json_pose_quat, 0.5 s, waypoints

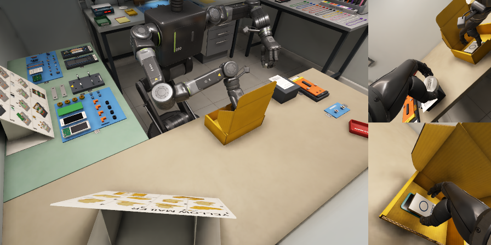R 532 -13 856, 0 0 -100, 100 -10 0, 65, tips 15 6 125, 24 87 126, 6 86 125, -10 40 65, -22 39 59. L 436 279 972, 28 -12 -95, -89 35 -30, 42, tips 15 -15 125, 24 -71 125, 6 -74 125, -10 -43 56, -22 -42 51. Base. Camera 915 -633 1524, -55 42 -73, 61 79 -1
{"right": {"position": [0.532, -0.013, 0.856], "rotation": [0.001, 0.740, 0.672, 0.002], "gripper": 0.065, "thumb": [0.015, 0.006, 0.125], "index": [0.024, 0.087, 0.126], "middle": [0.006, 0.086, 0.125], "ring": [-0.010, 0.040, 0.065], "little": [-0.022, 0.039, 0.059]}, "left": {"position": [0.436, 0.279, 0.972], "rotation": [0.084, -0.555, 0.817, -0.129], "gripper": 0.042, "thumb": [0.015, -0.015, 0.125], "index": [0.024, -0.071, 0.125], "middle": [0.006, -0.074, 0.125], "ring": [-0.010, -0.043, 0.056], "little": [-0.022, -0.042, 0.051]}, "base": [0.000, 0.000, 0.000]}

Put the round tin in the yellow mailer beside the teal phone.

{"right": {"position": [0.483, -0.046, 0.946], "rotation": [0.022, 0.714, 0.699, 0.030], "thumb": [0.015, 0.007, 0.125], "index": [0.024, 0.086, 0.126], "ring": [-0.010, 0.040, 0.066], "little": [-0.021, 0.039, 0.059]}, "left": {"position": [0.439, 0.255, 0.969], "rotation": [0.083, -0.557, 0.816, -0.126], "gripper": 0.028, "thumb": [0.016, -0.029, 0.123], "index": [0.023, -0.065, 0.124], "middle": [0.006, -0.066, 0.123], "little": [-0.021, -0.042, 0.051]}}
